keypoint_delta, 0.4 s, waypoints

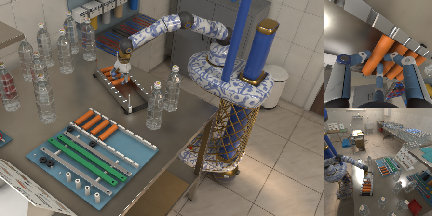R -132 1147 1527, -13 98 16, -55 -21 81, 32, tips 0 -28 146, 16 15 145, -16 15 145. Base. Camera 1200, 6 66 75, 100 -9 0

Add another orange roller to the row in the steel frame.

R499480500513504484491496516t500497501i515501503m485500502 B500500500
